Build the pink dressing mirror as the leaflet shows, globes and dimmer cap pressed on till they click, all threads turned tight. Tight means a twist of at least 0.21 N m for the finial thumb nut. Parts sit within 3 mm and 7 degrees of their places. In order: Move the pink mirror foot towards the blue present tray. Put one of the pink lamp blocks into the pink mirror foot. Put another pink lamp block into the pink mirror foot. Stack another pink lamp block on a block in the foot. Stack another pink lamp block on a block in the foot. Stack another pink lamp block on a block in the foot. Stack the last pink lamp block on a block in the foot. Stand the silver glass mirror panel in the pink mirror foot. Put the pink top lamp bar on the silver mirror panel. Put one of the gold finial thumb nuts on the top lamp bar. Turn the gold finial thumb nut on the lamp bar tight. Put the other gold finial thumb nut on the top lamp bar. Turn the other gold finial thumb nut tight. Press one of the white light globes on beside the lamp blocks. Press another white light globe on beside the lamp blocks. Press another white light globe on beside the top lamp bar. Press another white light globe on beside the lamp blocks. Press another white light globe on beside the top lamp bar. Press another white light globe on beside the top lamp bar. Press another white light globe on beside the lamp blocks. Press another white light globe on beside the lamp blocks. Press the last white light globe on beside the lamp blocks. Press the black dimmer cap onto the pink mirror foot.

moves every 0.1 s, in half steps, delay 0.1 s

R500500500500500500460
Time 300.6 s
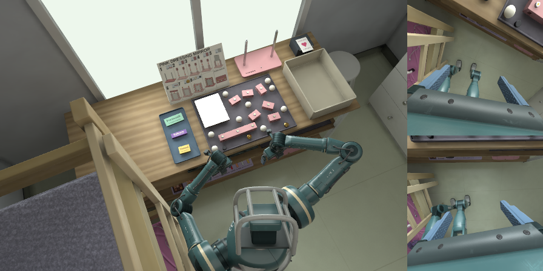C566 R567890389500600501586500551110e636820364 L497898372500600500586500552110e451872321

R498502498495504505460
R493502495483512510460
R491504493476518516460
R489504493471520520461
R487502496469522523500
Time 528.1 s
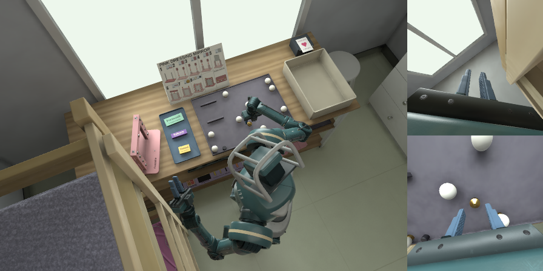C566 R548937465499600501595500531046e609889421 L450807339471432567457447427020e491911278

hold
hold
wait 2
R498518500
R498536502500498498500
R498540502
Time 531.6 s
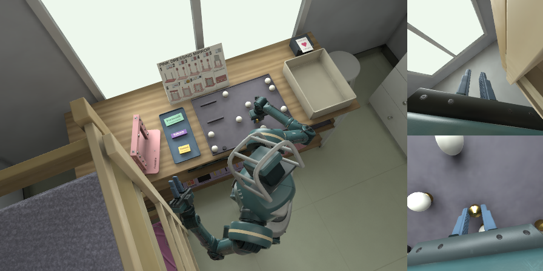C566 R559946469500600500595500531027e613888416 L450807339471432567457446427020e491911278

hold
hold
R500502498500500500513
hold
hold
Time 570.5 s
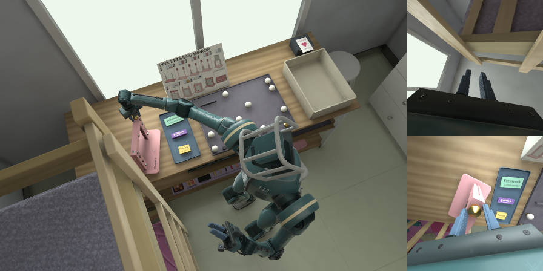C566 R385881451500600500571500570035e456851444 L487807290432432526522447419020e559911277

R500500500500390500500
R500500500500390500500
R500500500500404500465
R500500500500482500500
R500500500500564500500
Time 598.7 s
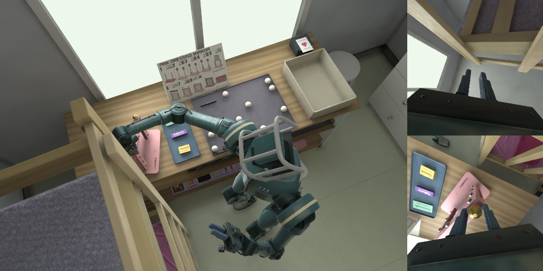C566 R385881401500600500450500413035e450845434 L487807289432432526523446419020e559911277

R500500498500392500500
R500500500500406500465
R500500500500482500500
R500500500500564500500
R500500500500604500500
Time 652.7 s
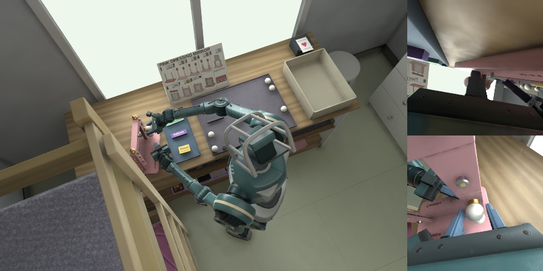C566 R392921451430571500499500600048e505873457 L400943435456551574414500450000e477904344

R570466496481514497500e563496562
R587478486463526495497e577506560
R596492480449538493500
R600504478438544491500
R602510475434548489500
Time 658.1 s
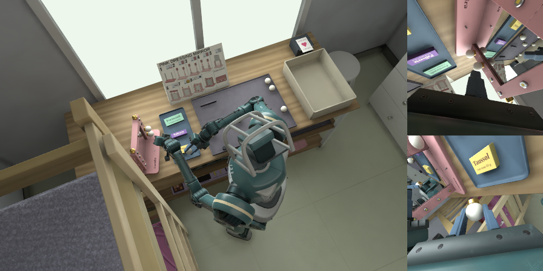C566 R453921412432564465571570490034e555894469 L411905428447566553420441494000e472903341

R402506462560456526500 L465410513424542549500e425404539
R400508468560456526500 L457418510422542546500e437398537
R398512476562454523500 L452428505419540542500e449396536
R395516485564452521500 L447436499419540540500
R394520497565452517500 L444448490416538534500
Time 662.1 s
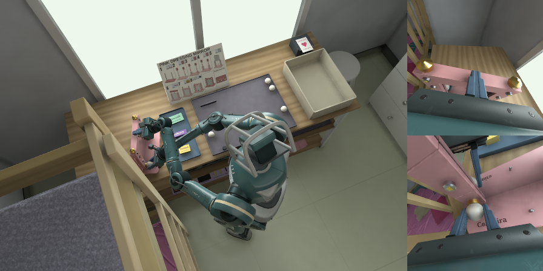C566 R393939401430569482500525597034e497879438 L383881425415553501500498600000e450864354

R478500501
R472500502
R468498503
R468498503
R468496503
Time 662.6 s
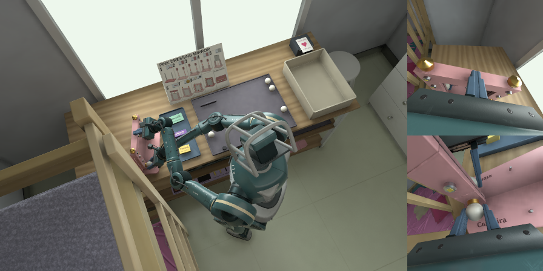C566 R393938401432571482500525597035e496878437 L384881425415553501500498600000e450865354

hold
hold
R488504502
R502510502e508502517
R504512501
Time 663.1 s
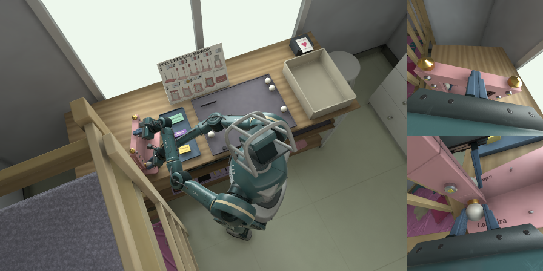C566 R392938400431570482500525597034e496878437 L383881425415553501500498600000e450864354

hold
hold
hold
R502512502
R504514501
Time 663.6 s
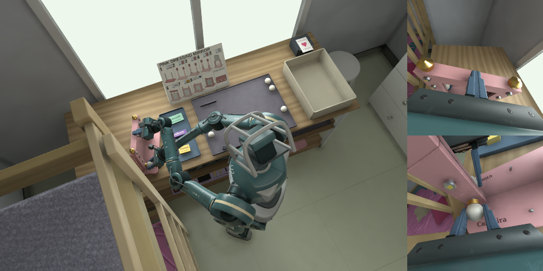C566 R393939400429568482499525597034e496878439 L383881425415553501500498600000e449864354

hold
hold
hold
R504516501
R507518503
R507520503
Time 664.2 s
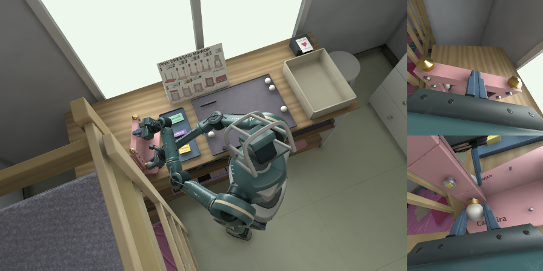C566 R394939400429568482499525597035e497879439 L383881425415553501500498600000e450864354

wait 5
R496506501
hold
R496506501
hold
hold
R507482507
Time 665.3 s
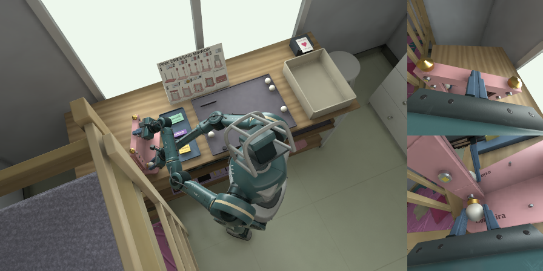C566 R394941400430569482500525597034e498879439 L383881425415553501500498600000e450864354

R520456513
R527438533498500502500
R533434548495500507500
R544444564493498511500
R553462575492498513500e575490588
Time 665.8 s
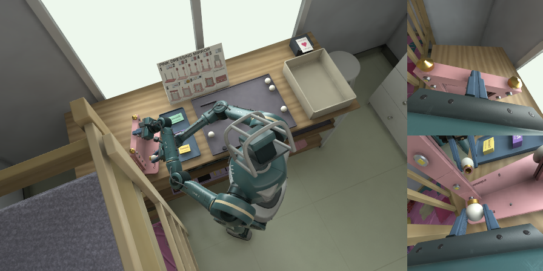C566 R402926408427566481499527596034e504876453 L383881425415553501500498600000e450864354

R554468581490500514500e582486581
R550464584490500512500
R542458585489498510500
R536452586489498510500
R527448587491498507500
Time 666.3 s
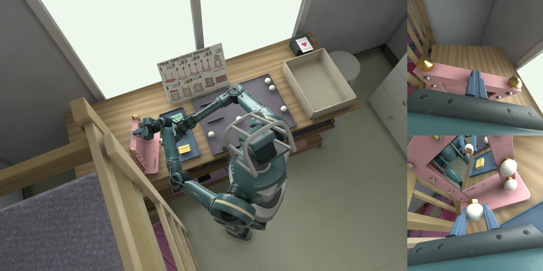C566 R417913430420555475494535594034e525871474 L383881425415553501500498600000e450864354

R516446587490498503500
R503444580492500499500
R491444576492500497500e521456517
R473440566491498493500
R454436557490498489500
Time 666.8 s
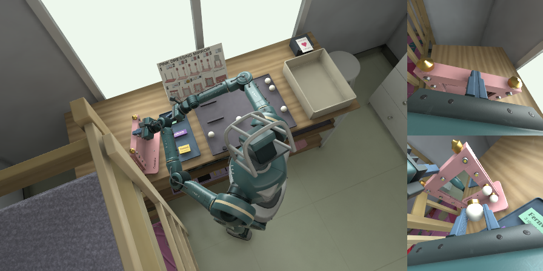C566 R420897451419551470493542591034e536855484 L383881425415553501500498600000e450864354

R432440534490498485500
R415450514491500481500
R413462498493500481500
R422474491496500484500
R449488493499502490500
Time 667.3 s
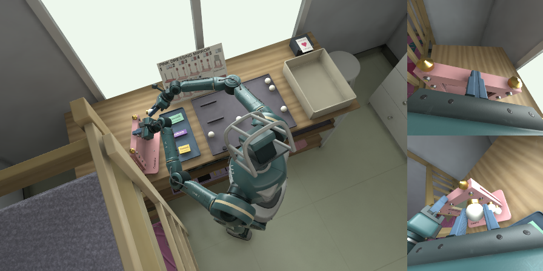C566 R402881456428559464498549587034e519851477 L383881425415553501500498600000e450864354

R476500499499502496500
R493506505
hold
hold
hold
hold
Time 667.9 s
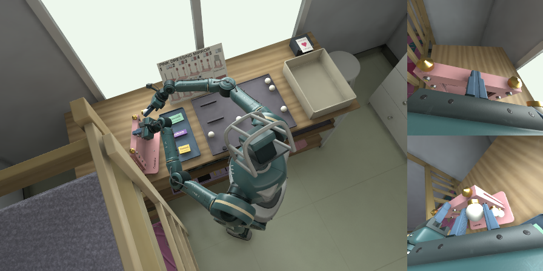C566 R398879456429561465500550587034e511849472 L383881425415553501500498600000e450864354

R492510503
hold
hold
hold
R490530489500500498500
R486552476
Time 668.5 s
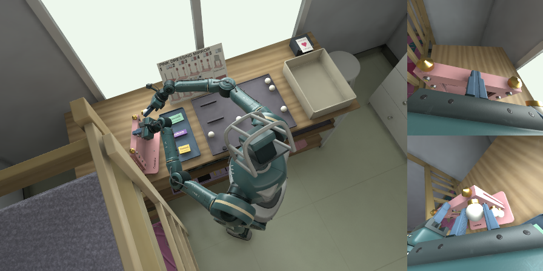C566 R398880456429561465500550587034e511849472 L383881425415553501500498600000e450864354

R480554475500500498500e486514486
R473540484
R471524492
R474512500500500498500
R482506503
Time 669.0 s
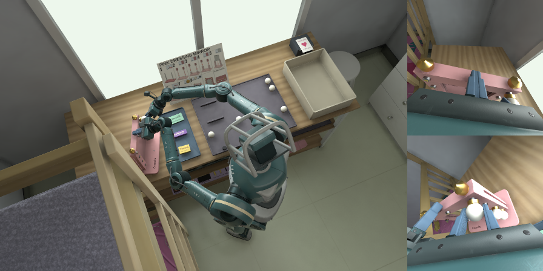C566 R393890450430562465500550587034e507853467 L383881425415553501500498600000e450865354

hold
hold
hold
R484506504
R476504503
R472504502
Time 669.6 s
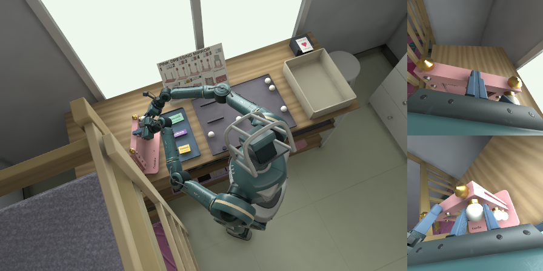C566 R392889450430562464500550587034e504853465 L383881425415553501500498600000e450865354

R470504502
R470502502
R470502502
hold
hold
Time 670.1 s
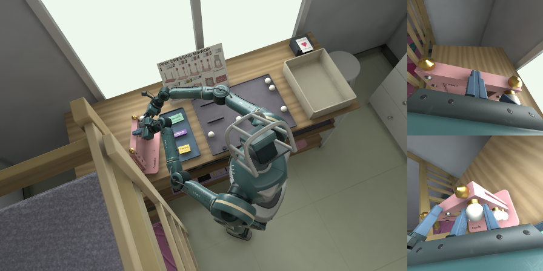C566 R392889450432564464500550587034e502852463 L383881425415552501500498600000e450865354

R486506504
R499510506
R499510506
hold
hold
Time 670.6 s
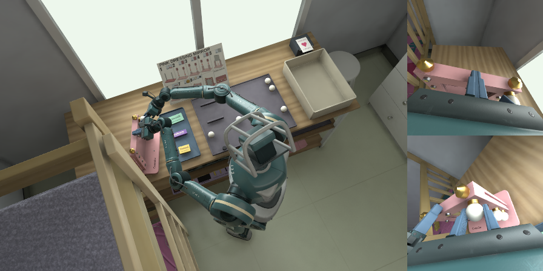C566 R392889450430562464500550587034e505853465 L383881425415553501500498600000e449864354

R499512506
R501514506
R501514508
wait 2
R503518510
hold
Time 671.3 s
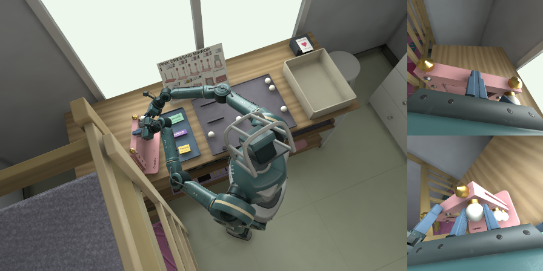C566 R392889450430562465500550587034e505853466 L383881425415553501500498600000e449865354

R505520509
hold
hold
R499512506
R497508505501500496514
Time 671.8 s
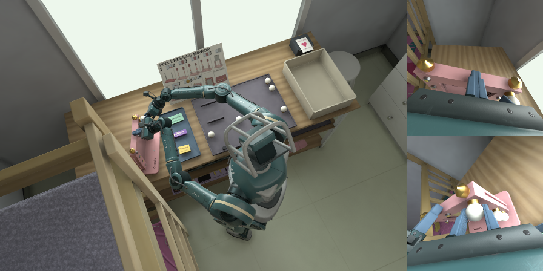C566 R392889450429561465500550587034e506853466 L383881425415553501500498600000e450864354

R494506503
hold
hold
R499504504
R518486516
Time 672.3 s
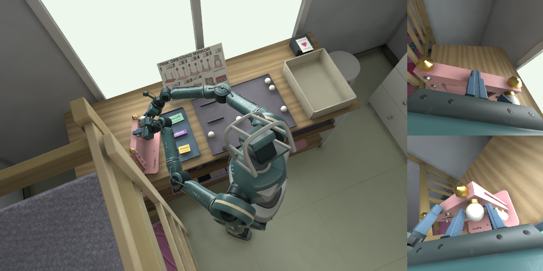C566 R392889450430562465501549587048e505853466 L383881425415553501500498600000e450865354

R542472526502498500505
R568492525518492495500e566470555
R585524518533484491500e570466553
R593548513543478488500
R595560513548474485500
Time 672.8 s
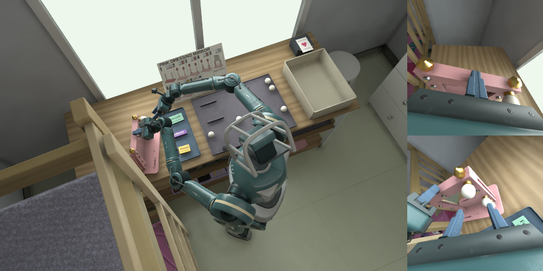C566 R410888455434570471495534594053e518847477 L383881425415553501500498600000e450864354

R595562515550470483500
R598558518550466481500
R598554524548466479500
R599550526545466477500e545480516 Le504510501
R601546528543464474500
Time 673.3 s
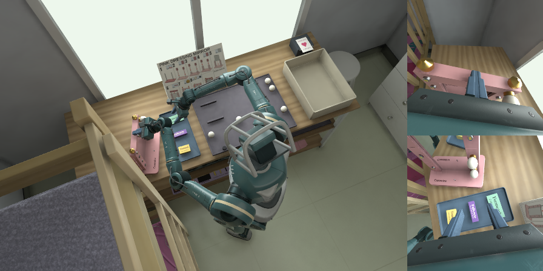C566 R438902459452588492469492595053e533843484 L383881425415553501500498600000e450864354

R601544528542464472500
R601542530540466472500
R601540530538466470500
R603538528536466469500e533490505
R603536526536468467500
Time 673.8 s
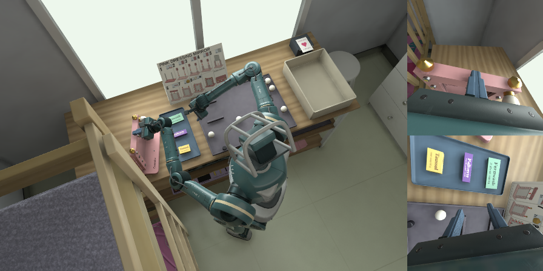C566 R467912466474595516436471571053e545840488 L383881425415553501500498600000e450864354

R602536524534470467500
R602536522532472467500
R602534520532474467500
R603534516530478467500
R602534510529480465500e525530503
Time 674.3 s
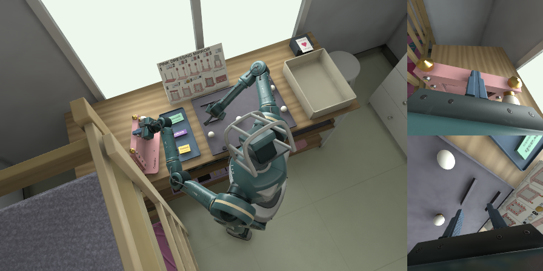C566 R496921472494591542412476542053e554840489 L383881425415553501500498600000e450864354

R602532506529480465500e522542499 Le500508498
R601532502528484468500
R597532500526486470500
R585530498522490473500e499538496
R568526494517492477500e499538496
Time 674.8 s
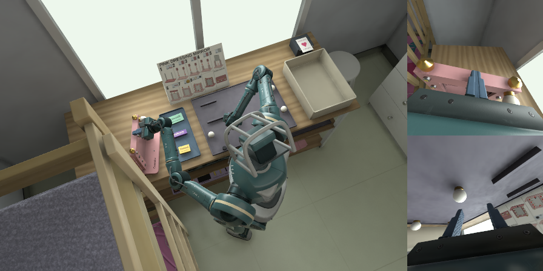C566 R525929472510576564403494523053e558849489 L383881425415553501500498600000e449864354

R536516497510496486500e495524497
R508506501
hold
hold
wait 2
R496500503
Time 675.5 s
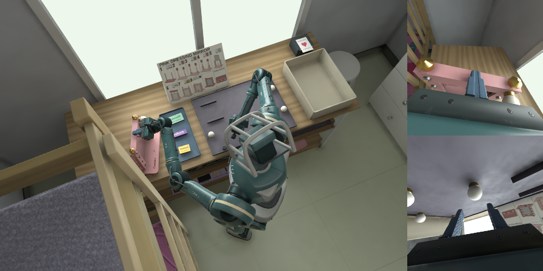C566 R532931471515570569402500520053e558854488 L383881425415553501500498600000e449864354

hold
R496500503
hold
R496502501
hold
R494512503
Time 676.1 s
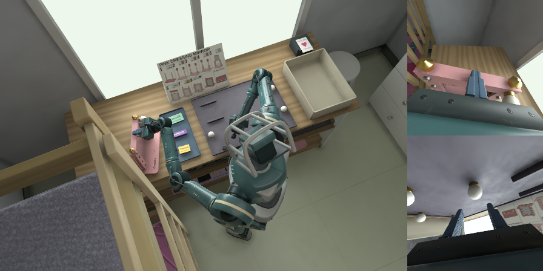C566 R533931472515570569402500520053e559854488 L383881425415553501500498600000e449864354

R491532509
R490546514
R492544513498500500500e499522494
R493540511e507522495
R498538512
